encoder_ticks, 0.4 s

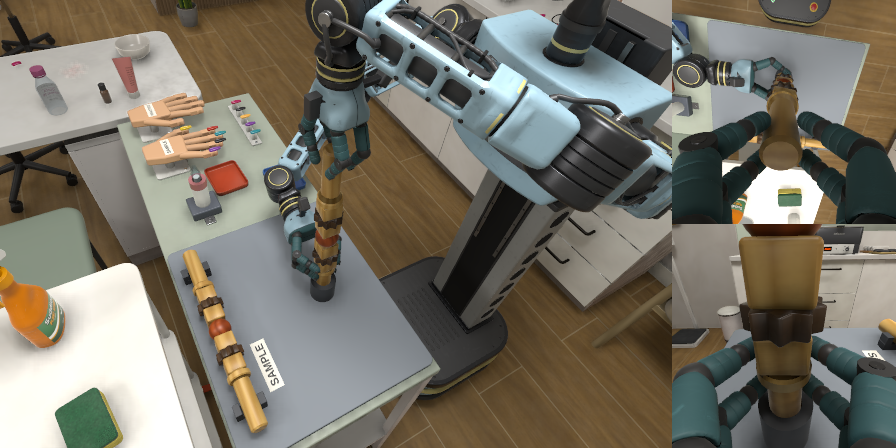R joints 39 36 -61 76 140 -54 -10, 485 -12 109, 0 99 -17, 100 0 0, 28, tips 19 -22 131, 19 22 130, -19 21 130, -19 -19 131. L joints 118 4 -91 60 114 -105 -23, 487 -12 406, 0 1 -100, -13 99 1, 21, tips 19 18 131, 19 -18 131, -19 -19 131, -19 19 131. Torso joints 684. Base. Camera 732 381 825, -35 -52 -78, -87 48 7
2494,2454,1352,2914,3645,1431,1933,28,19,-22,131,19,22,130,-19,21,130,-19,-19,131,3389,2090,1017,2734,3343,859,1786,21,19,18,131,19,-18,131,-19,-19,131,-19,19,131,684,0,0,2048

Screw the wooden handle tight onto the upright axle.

2494,2456,1351,2916,3644,1431,1933,14,18,7,118,18,-23,99,-20,-24,97,-20,24,102,3408,2089,986,2734,3371,875,2043,14,19,12,131,19,-18,131,-19,-12,131,-19,13,131,685,0,0,2048
